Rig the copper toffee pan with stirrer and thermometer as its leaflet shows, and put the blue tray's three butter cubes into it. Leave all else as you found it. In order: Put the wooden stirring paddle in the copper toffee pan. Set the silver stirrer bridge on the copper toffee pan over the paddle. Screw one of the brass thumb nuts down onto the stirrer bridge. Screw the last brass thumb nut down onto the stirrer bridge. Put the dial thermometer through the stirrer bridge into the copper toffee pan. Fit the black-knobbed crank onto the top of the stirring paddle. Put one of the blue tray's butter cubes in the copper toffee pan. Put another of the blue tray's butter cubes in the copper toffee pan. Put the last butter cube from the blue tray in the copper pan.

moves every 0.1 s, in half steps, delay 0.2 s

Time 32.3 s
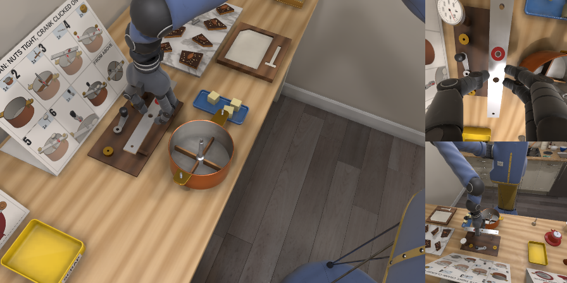C558 R471694393497600501593504463028t500475675i515525677m485525677e575570429

R603474465497508497500e559484542
R602484464494508492500e547492534
R597490462495508489500e537494526
R590494462495506489500e528498521
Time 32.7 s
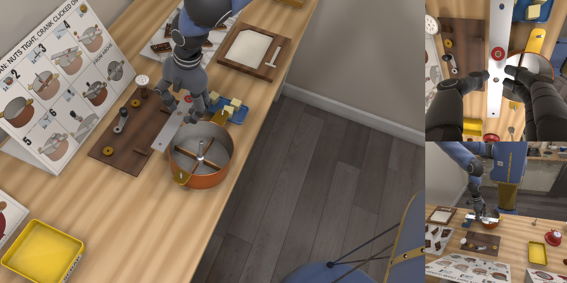C558 R493687387494600500591506458028t500475675i515525677m485525677e590564438

R572502465496504491500e521504519
R554506473e513508514
R528506484e504508509
hold
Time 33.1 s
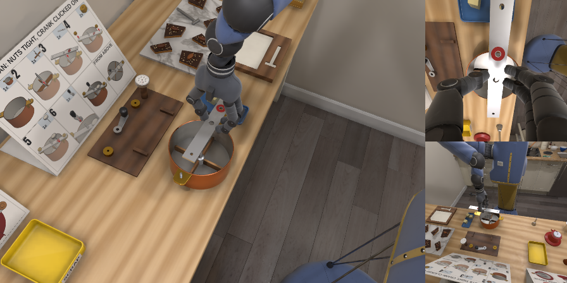C558 R511687379499600498589500454028t500475675i515525677m485525677e596564442

hold
hold
hold
R477502486
